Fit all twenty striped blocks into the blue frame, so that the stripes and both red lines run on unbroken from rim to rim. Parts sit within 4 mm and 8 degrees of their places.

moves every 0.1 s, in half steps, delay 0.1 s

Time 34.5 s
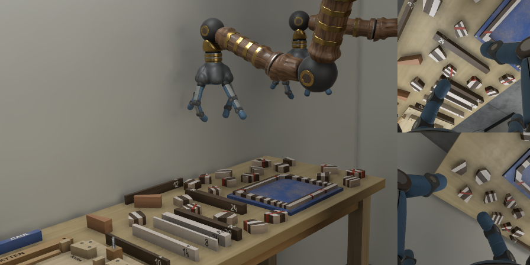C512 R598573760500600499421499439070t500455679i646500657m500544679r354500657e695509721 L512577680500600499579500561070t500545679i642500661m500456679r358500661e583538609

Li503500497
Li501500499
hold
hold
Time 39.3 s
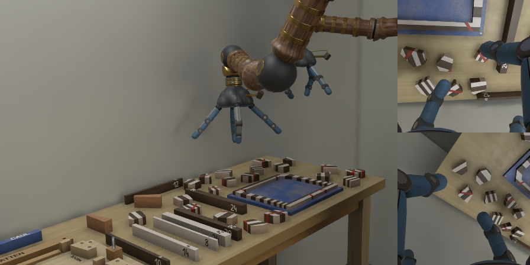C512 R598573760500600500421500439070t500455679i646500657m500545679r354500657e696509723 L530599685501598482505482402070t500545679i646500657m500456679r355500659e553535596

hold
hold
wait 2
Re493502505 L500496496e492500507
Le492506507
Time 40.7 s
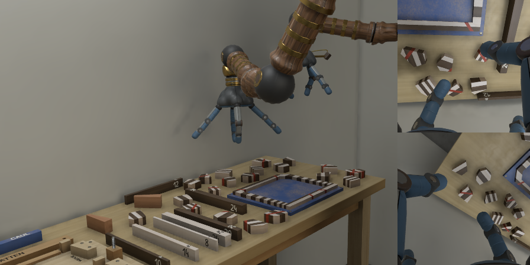C512 R598572760500600500421500439070t500455679i646500657m500545679r354500657e696516725 L530599685501598482505482402070t500545679i646500657m500456679r355500659e551544596

Re492520514 L499496498e468518505
Re492520514 Le443508502
Re492522514 Le432500500
Re492522514 Le432498500
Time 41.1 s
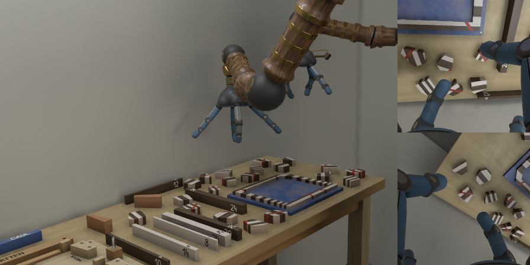C512 R598572760500600500421500439070t500455679i646500657m500545679r354500657e696522728 L530599686501598482505482402070t500545679i646500657m500456679r355500659e541547595

Re490522514 Le437498502
Re490524512 Le442498504
Re490522512 L501498497e447498507
Re490520514 Le452498507
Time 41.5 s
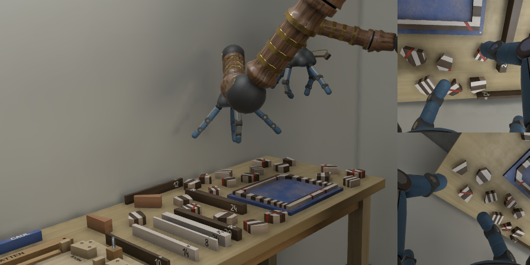C512 R598572760500600500421500439070t500455679i646500657m500545679r354500657e695526729 L530599685501598482505482402070t500545679i646500657m500456679r355500659e532548595

Re490520514 Le454498508
Re490522512 Le459498509
Re490520512 Le461498510
Re490520512 Le466502511
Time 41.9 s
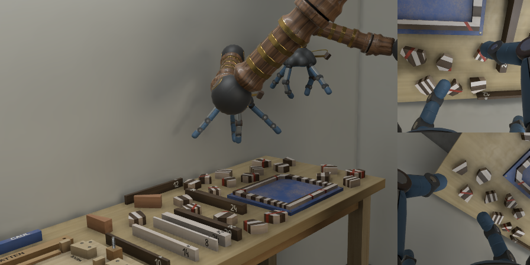C512 R598572760500600500421500439070t500455679i646500657m500545679r354500657e694533732 L530599685501598482505482402070t500545679i646500657m500456679r355500659e520549595

Re488522513 Le468504512
Re488522513 Le470504511
Re488520513 Le472504510
Re490520512 Le474504512
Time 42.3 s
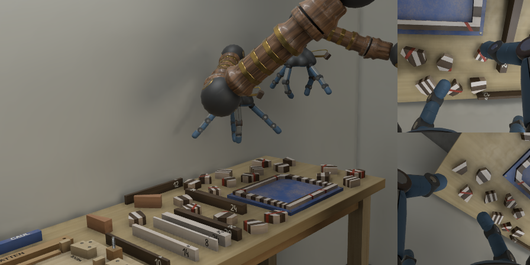C512 R598572760500600500421500439070t500455679i646500657m500545679r354500657e693538735 L530599685501598482505482402070t500545679i646500657m500456679r355500659e513550597

Re490518512 L501500497e476504511
Re490514514 Le478504510
Re493508515 Le481506511
Re495506517 Le483508511
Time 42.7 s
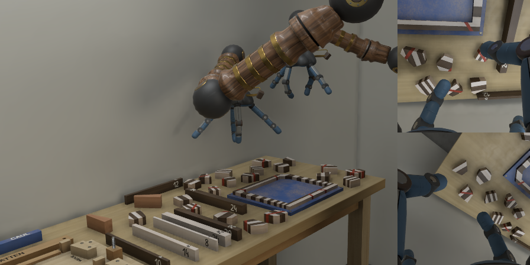C512 R598572760500600500421500439070t500455679i646500657m500545679r354500657e692541738 L530599685501598482505482402070t500545679i646500657m500456679r355500659e508552598

Re495502517 Le485506510
R501500497e496502512 Le486502509
Re495500510 Le490500508
Re496502508 Le492502507
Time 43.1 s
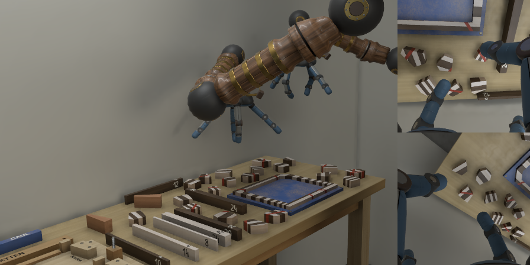C512 R598572760500600500421500439070t500455679i646500657m500545679r354500657e693542740 L530599685501598482505482402070t500545679i646500657m500456679r355500659e505553599

Re496500508 L501500497e492502507
Le494502507
hold
L499500498
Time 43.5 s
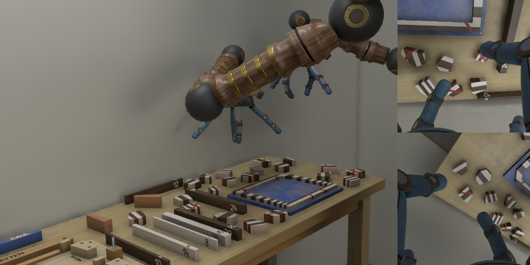C512 R598572760500600500421500439070t500455679i646500657m500545679r354500657e693543742 L530599685501598482505482402070t500545679i646500657m500456679r355500659e504553599

R501500497e497498503 Le500500504
hold
hold
hold
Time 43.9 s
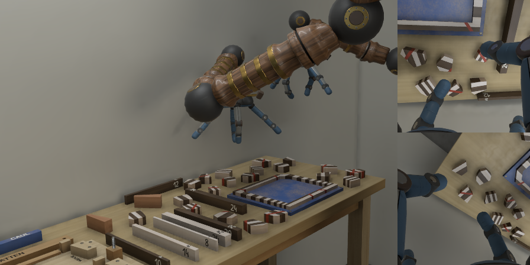C512 R598573760500600500421500439070t500455679i646500657m500545679r354500657e693542742 L530599685501598482505482402070t500545679i646500657m500456679r355500659e503553599

hold
R514528480500492500500t500504500m500495500e529488504 L473514480502496499500t500496500m500504500e480480473
R530560459500482500500t500505500e564472506 L444528459504492500500t500496499i499500501m500505499r499500499e459460441
R544580445500470500500t500505500e582460508 L422538444507486502500t500487495i494500505m500519493r502500501e447440415
R552592438500460500500t500503499i499500501m500495498r501500501e581470500 L408544436511482500500t500499500i499500500m500501500r499500498e448432406
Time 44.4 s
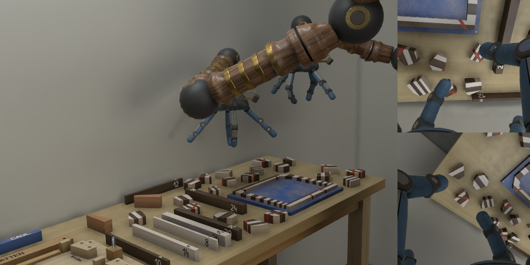C512 R601580756500600500425500434064t500458679i646500657m500542679r354500657e700540743 L524603682502599483508483402065t500542679i646500657m500458679r356500659e499549593

R557600434498452501500t500508497i494500505m500488496r506500505e569508485 L402546432513480500500t500493498i497500502m500510497r499500499e468464397
R555602435498450501500t500501500i500500501m500500501r500500501e559536474 L403548434513478501500t500505503i504500497m500492504r497500497e492506398
R552604438498450501500t500499501i501500499m500503501r499500499e551544471 L406550435512478504500r497500497e504524407
R549604443500452500500m500506502e545542471 L406550437510478505500r495500496e510526417
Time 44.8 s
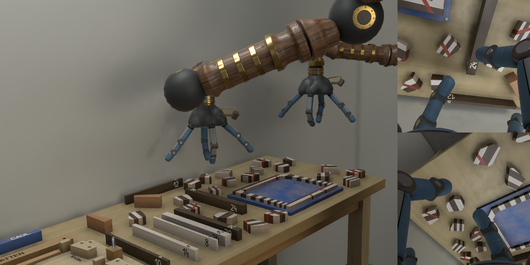C512 R614604741500600500456500410052t500463678i643500660m500535678r357500660e720542738 L500615666502600493525493403053t500537678i645500658m500465677r360500663e492543564

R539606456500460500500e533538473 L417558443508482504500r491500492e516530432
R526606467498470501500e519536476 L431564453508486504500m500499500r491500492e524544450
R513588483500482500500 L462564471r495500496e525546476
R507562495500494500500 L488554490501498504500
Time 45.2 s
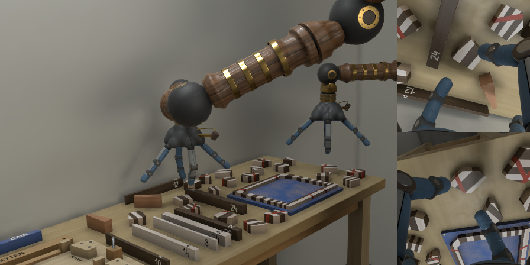C512 R621628732500600500483500401058t500461679i646500658m500539679r354500658e725550733 L483628655501600500537499407061t500541679i646500657m500460679r354500658e497552552

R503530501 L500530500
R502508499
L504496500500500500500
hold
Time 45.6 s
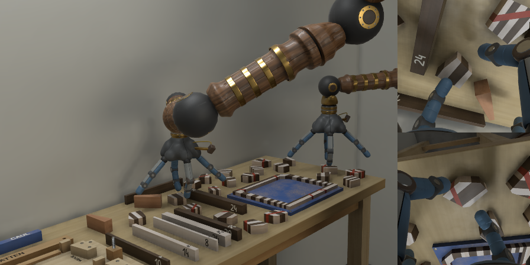C512 R621634732500600500485500401058t500461679i646500658m500539679r354500658e725551732 L482634655500600500537500407061t500541679i646500657m500460679r354500657e498554552

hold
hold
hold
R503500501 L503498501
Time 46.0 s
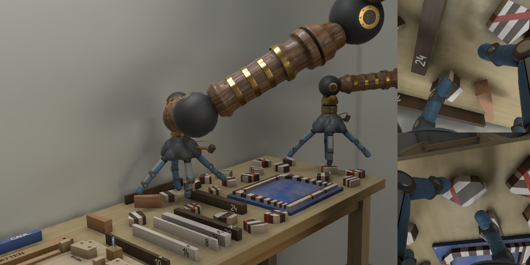C512 R621634732500600500484500401058t500461679i646500658m500539679r354500658e725552732 L482634655500600500537500407061t500541679i646500657m500460679r354500657e498554552

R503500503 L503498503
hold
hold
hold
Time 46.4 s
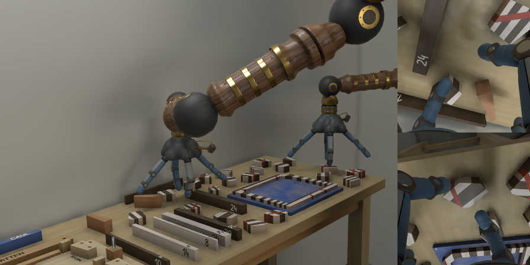C512 R622634732500600500484500401058t500461679i646500658m500539679r354500658e725551732 L483634655500600500537500407061t500541679i646500657m500460679r354500657e498554552

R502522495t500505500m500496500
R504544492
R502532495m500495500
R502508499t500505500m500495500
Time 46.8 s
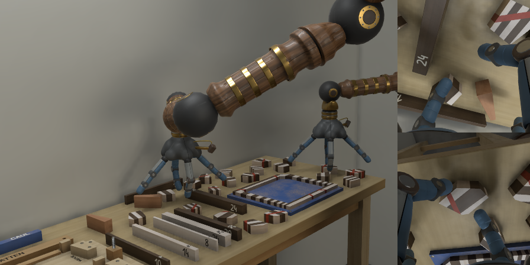C512 R622640731500600500484500401050t500466679i646500658m500536679r354500658e725554731 L483634655500600500537500407061t500541679i646500657m500460679r354500657e498554552

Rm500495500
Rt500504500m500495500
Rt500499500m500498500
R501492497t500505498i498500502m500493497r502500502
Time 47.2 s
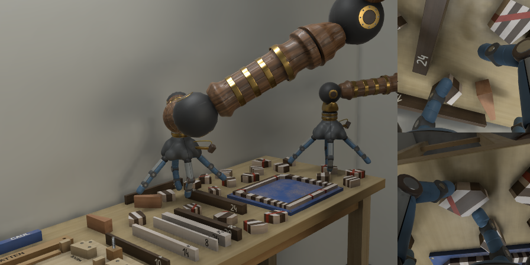C512 R622640731500600500484500401044t500469679i646500658m500532679r354500658e725554731 L483634655500600500537500407061t500541679i646500657m500460679r354500657e498554552

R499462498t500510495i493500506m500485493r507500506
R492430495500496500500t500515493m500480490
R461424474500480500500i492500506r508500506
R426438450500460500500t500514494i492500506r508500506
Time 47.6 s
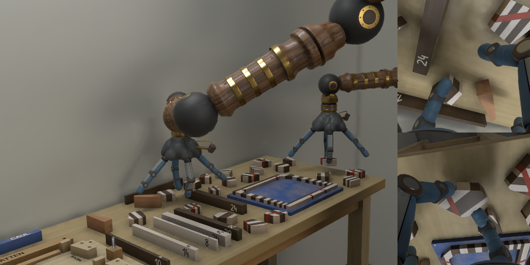C512 R620630730500600500487500401041t500470678i640500663m500530678r360500663e725551732 L483634655500600500537500407061t500541679i646500657m500460679r354500657e498554552

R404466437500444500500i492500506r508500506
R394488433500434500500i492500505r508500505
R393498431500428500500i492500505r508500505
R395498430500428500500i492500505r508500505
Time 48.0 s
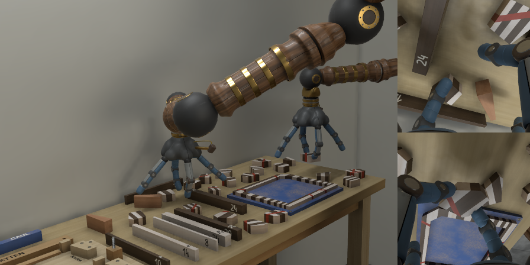C512 R595624715501600500539500408041t500470678i629500670m500530678r371500670e695545741 L482634655500600500537499407061t500541679i646500657m500460679r354500657e498554553

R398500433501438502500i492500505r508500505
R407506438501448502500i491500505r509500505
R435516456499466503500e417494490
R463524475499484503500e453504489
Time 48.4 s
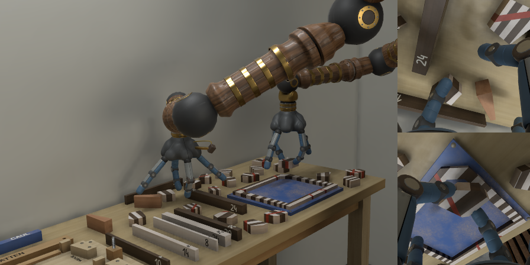C512 R575626702501600500572499430041t500470678i620500676m500530678r380500676e670542740 L482634655500600500537500407061t500541679i646500657m500460679r354500657e498554552

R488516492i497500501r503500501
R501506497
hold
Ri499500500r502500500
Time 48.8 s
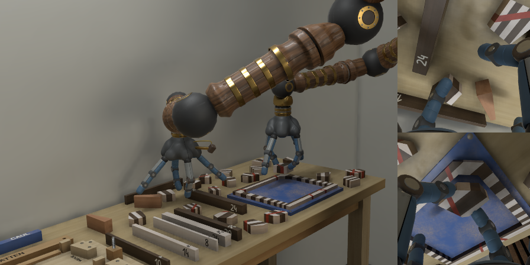C512 R573628701500600500573500432041t500470678i617500677m500530678r383500677e668543739 L483634655500600500537500407061t500541679i646500657m500460679r354500657e498554552

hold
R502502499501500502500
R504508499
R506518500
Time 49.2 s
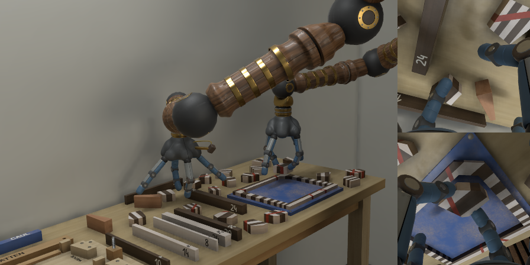C512 R573629700500600500573500432041t500470678i616500677m500530678r385500677e669544739 L482634655500600500537500407061t500541679i646500657m500460679r354500657e498554552

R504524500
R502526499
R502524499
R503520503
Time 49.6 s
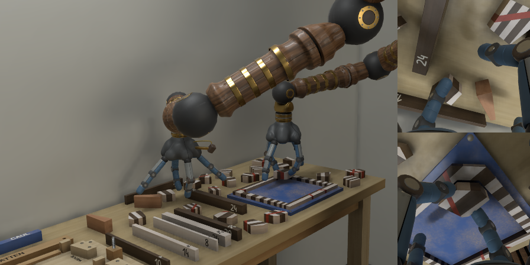C512 R573635700500600500573500432041t500470678i616500677m500530678r385500677e669547738 L483634655500600500537500407061t500541679i646500657m500460679r354500657e498554552

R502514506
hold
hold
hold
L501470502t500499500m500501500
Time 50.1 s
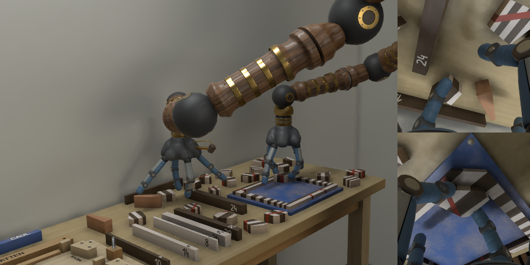C512 R573637701500600500573500432041t500471678i616500677m500531678r385500677e669547737 L483634655500600500537500407061t500541679i646500657m500460679r354500657e498554552

L494446507503498503500t500494498i498500501m500509497r503500503
L472450529510498509500t500498500i499500500m500502500r501500500
L450470550516496515500t500496499m500506498r501500501e491486521
L445498554520496518500t500489496i499500500m500515494r504500503e497498520
